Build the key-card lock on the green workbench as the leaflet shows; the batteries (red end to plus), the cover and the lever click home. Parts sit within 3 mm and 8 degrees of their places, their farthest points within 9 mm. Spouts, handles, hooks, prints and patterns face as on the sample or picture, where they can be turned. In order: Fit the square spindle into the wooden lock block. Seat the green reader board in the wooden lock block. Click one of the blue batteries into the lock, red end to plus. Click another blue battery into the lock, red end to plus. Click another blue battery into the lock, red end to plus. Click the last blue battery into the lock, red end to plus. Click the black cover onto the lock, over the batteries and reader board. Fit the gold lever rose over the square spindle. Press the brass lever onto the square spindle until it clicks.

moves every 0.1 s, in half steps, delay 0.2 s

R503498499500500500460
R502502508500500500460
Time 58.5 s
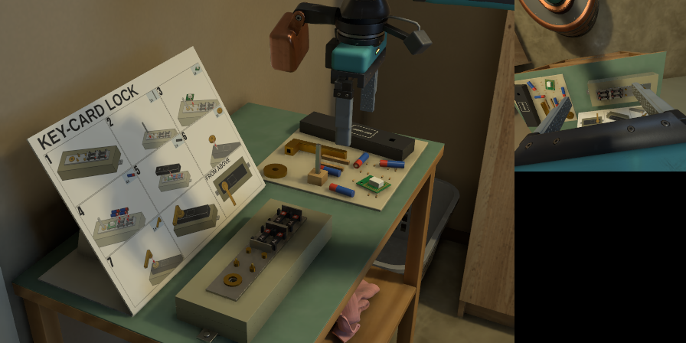C530 R535613474500600500459500409110

R501508520500500500460
R497520546500502500460
R495532573500502500475
R492544600500504500500
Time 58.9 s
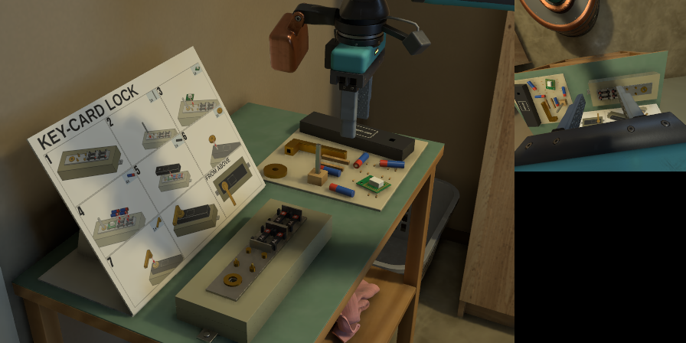C530 R535614476500600500459500409048

R491552618
R490558627500504500500
R490560629502504501500
R490560629502506501500
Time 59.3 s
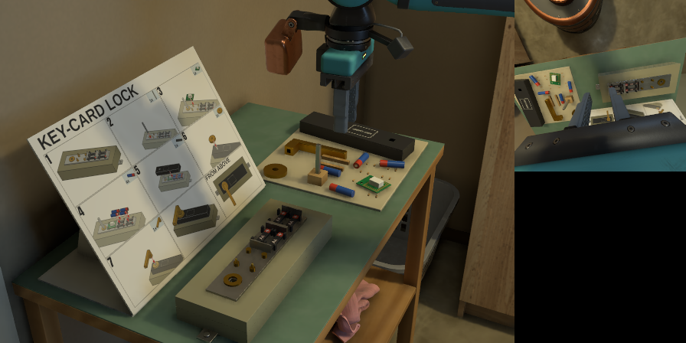C530 R533622493500600500457500410033

R490560629502506501500
R488562628
R490562627502504501500
R491566618502504501500
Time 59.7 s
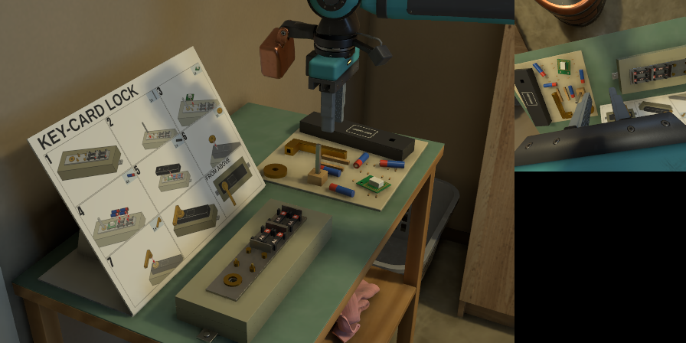C530 R531633516500600499454500411033

R492570604502504501500
R495568578502504501500
R498556547
R500534519
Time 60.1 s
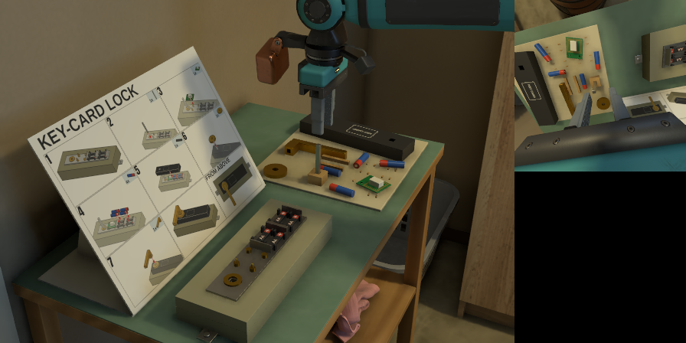C530 R529646536500600499452499412033

hold
hold
hold
hold
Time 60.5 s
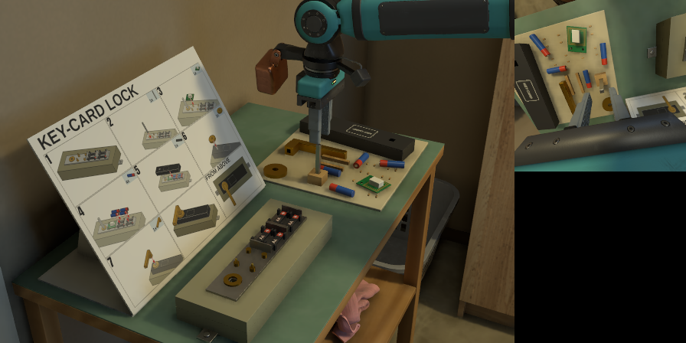C530 R528652540500600500452500412033

hold
hold
R504496498
hold
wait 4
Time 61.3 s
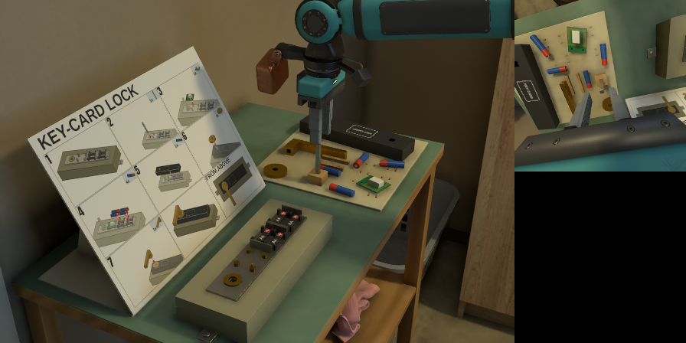C530 R529652540500600500452500412033

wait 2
R499506497500500500490
R498516496
R498532496
R497542498501500498500
R498540499
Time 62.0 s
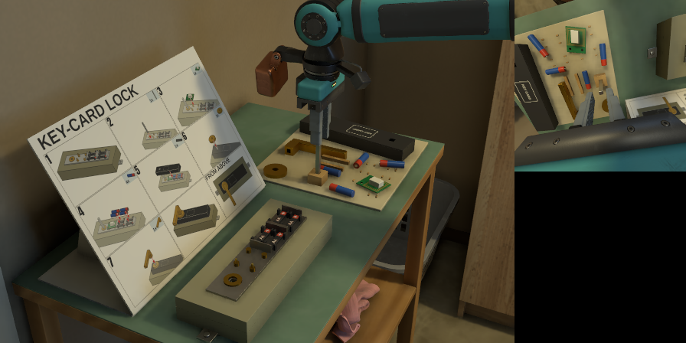C530 R528653540500600500452500412023

R501530498
R503514499
hold
hold
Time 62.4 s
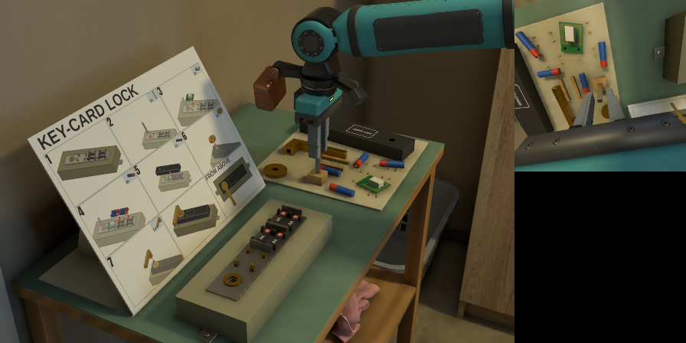C530 R528660539501600500452501412023

R501498498500500500478
hold
hold
hold
hold
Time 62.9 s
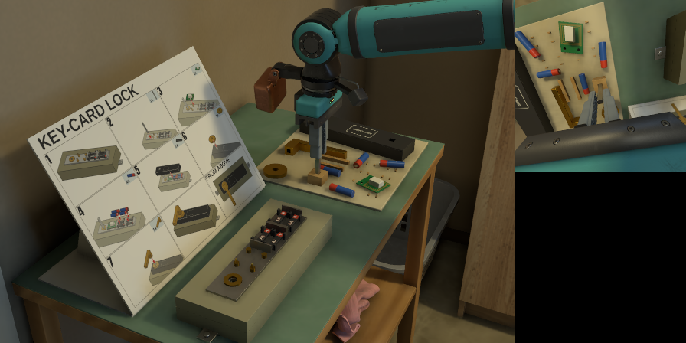C530 R528661539501600500452501412008

hold
R501484498
R501470498
R501454498
R500444496
R490436475
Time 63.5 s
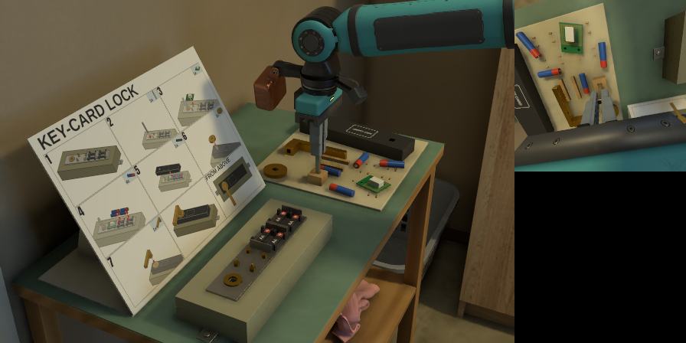C530 R528659539501600500452501412007

R479432448
R462442411
R451456385
R444472369
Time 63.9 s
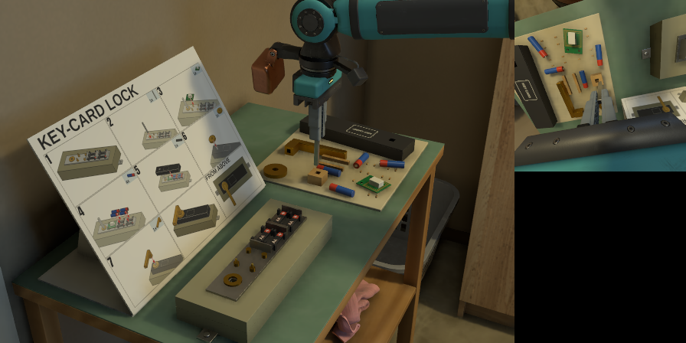C530 R526649536501600500452501412007

R443482363
R443488363497500501500
R442490362
R440490364
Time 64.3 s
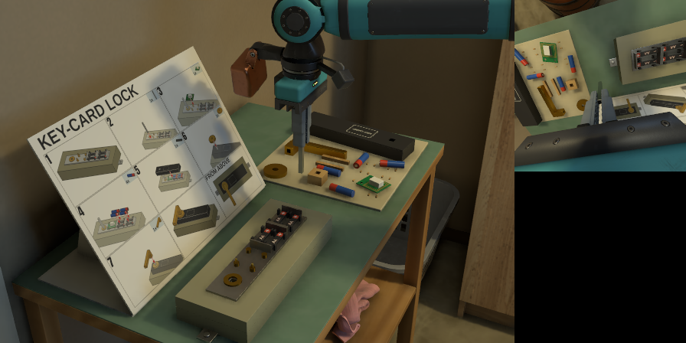C530 R517643515501600501452501412007

R442490362
R442490362
R442490362
R440492364
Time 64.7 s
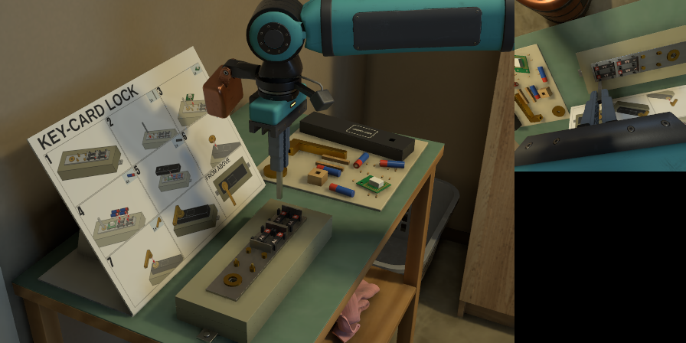C530 R507641491501600500452501412007

R442496365
R445506371
R452518386
R466530421
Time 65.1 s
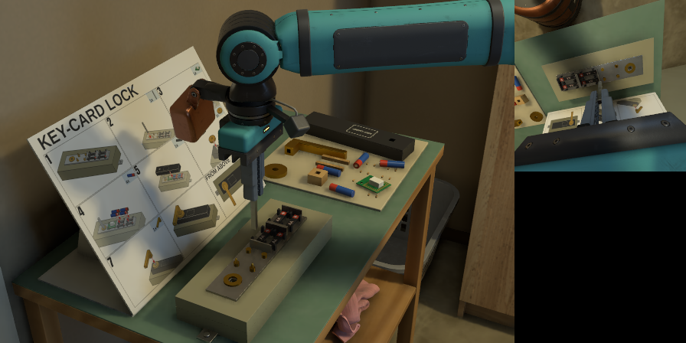C530 R496640467501600500452501412007

R482530455
R494522484
hold
hold
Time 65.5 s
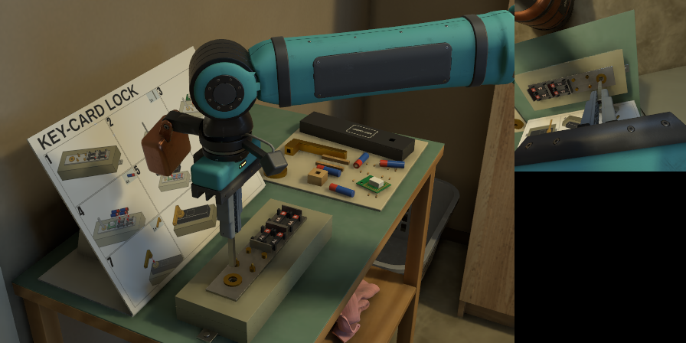C530 R489644451501600500452501412007

hold
hold
hold
hold
R503496502
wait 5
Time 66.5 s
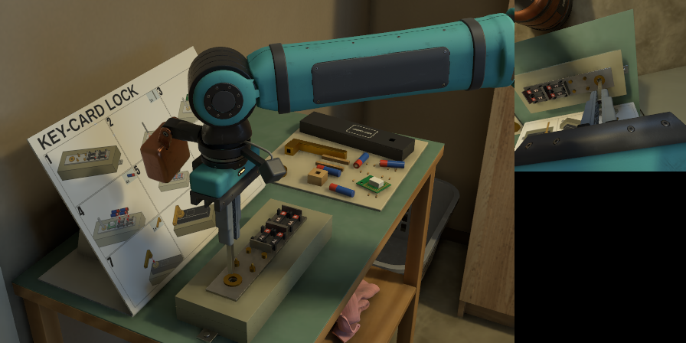C530 R489646451501600500452500412007

R503500502
R505504503
R505508503
R505510503
R503510502
R503512502
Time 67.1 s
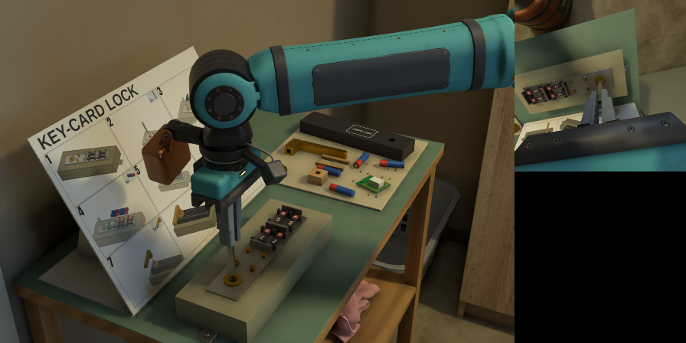C530 R489647451500600500452500412007

R504512500
R504512500
R503510499
R502510501
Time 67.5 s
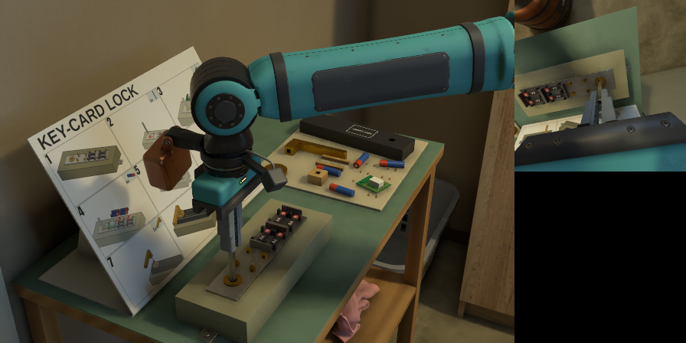C530 R489650451501600500452500412007

R502512501
R502512501
R503510502
R503510502
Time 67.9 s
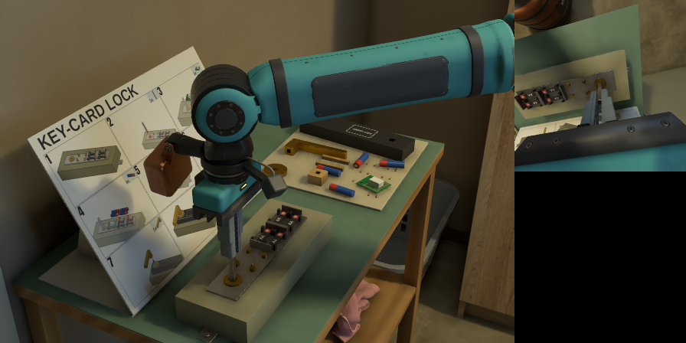C530 R489652451500600500452500412007

R503510502
R502510501
R502510501
R502508501
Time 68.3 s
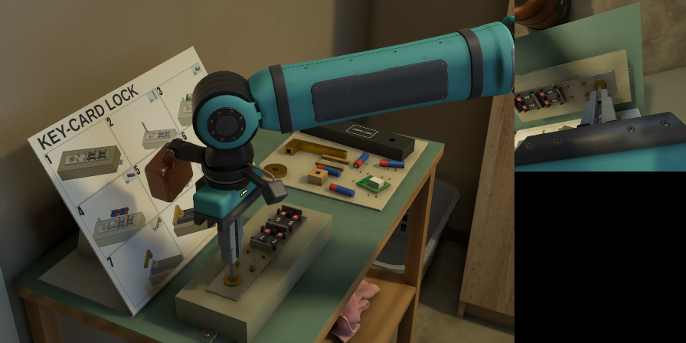C530 R489655451500600499452500412007

hold
hold
hold
hold
R503498502500500500517
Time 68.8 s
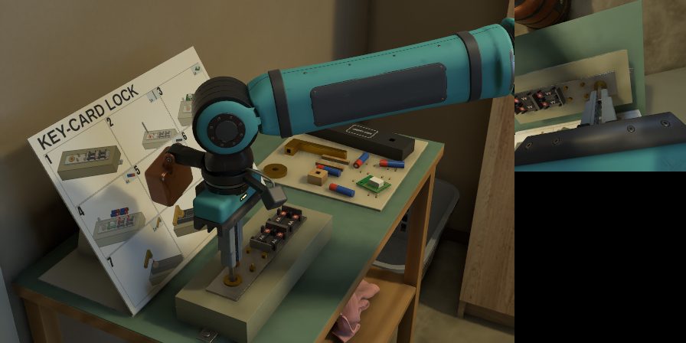C530 R489656451500600500452500412007

hold
hold
R503496499
hold
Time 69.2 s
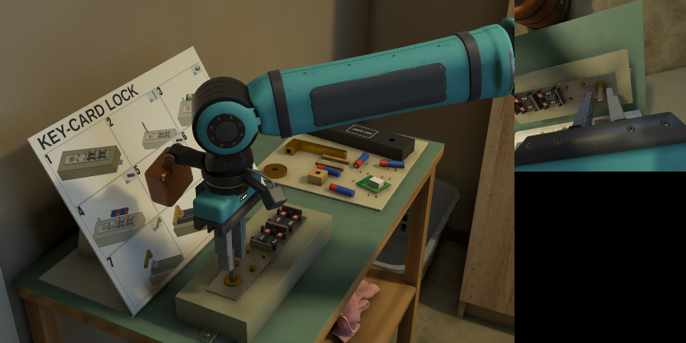C530 R489656451501600500452500412024

hold
hold
hold
R502480501
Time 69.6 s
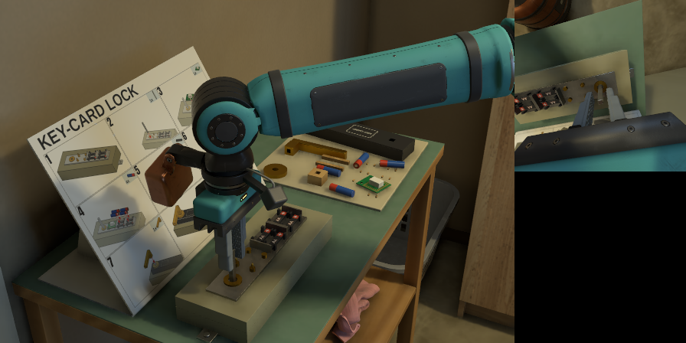C530 R489656451501600500452500412024

R503462502
R509442508
R519434519500502500509
R542444549500506500500
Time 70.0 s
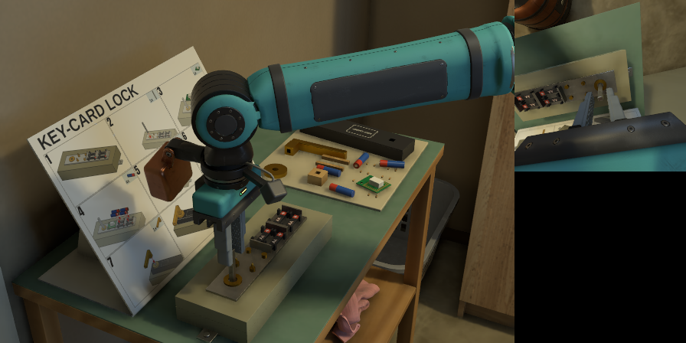C530 R489653451501600500452500412024

R565460580500510500500
R585486605500512500500
R594502616502512501500
R598516618502512501500
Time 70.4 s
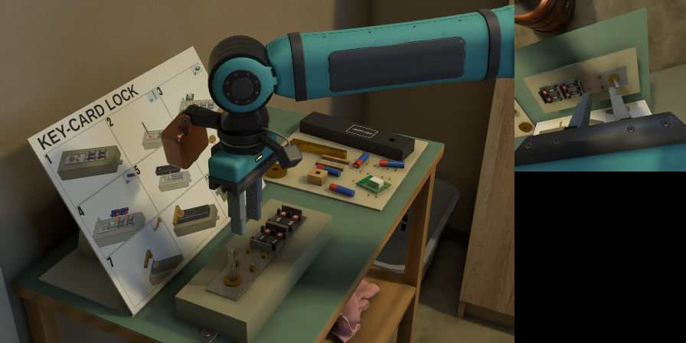C530 R497644460500600500448500414033

R599520619502512501500
R599522619500512500500
R597524620500512500500
R597524620501514498500
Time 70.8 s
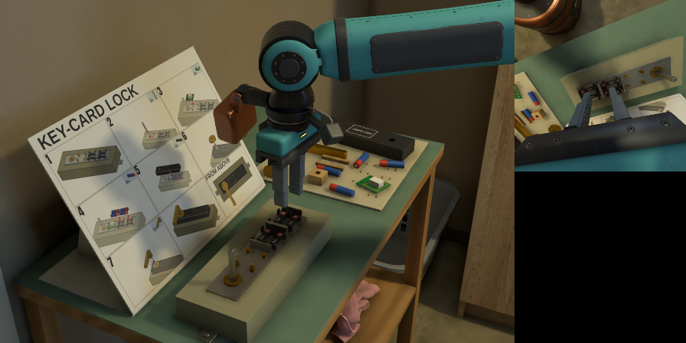C530 R513647481500600500442500419033

R597524620503514499500
R599524619503512499500
R599524619503512499500
R597524620500512500500
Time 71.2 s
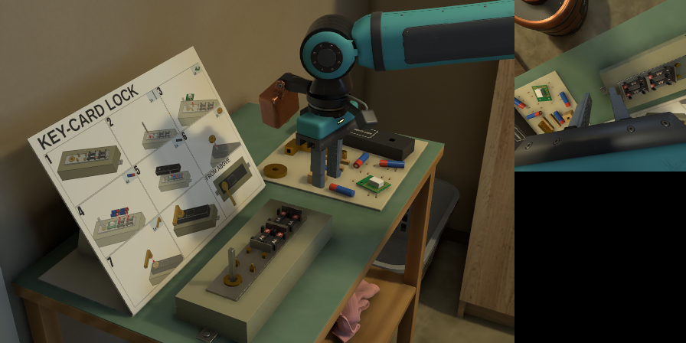C530 R530652502500600499436500423033

R593528617501512498500
R589538610501510498500
R580546597503510499500
R558548569
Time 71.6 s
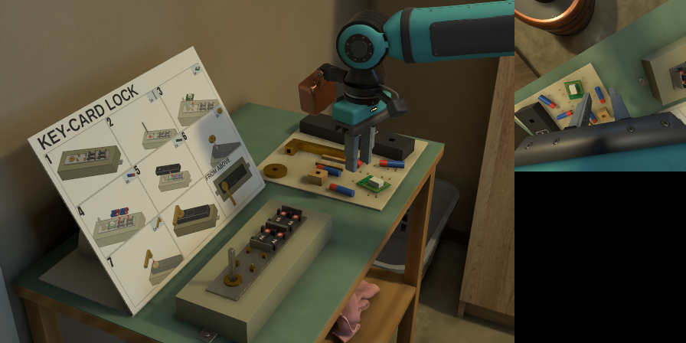C530 R546657522500600499430499428033

R534542539503504499500
R514528516
hold
hold
